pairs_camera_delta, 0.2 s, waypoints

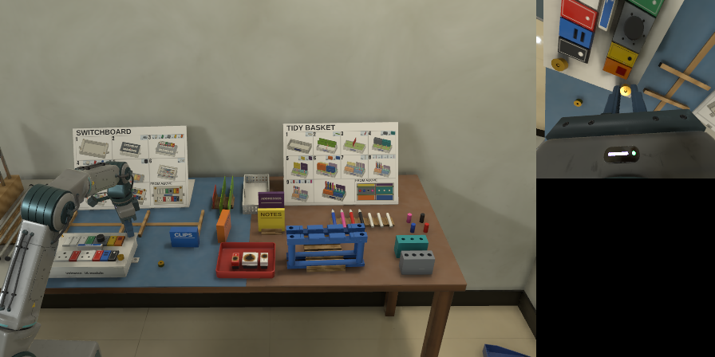R -453 172 1598, 3 84 54, -46 -46 75, 19. Base. Camera 1064, -2 -84 -54

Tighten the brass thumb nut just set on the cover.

position x=+0 y=+0 z=+0 rotation rx=+1.2 ry=+27.6 rz=+17.2 grip=-18 | base forward=+0 left=+0 turn_left=+0.0
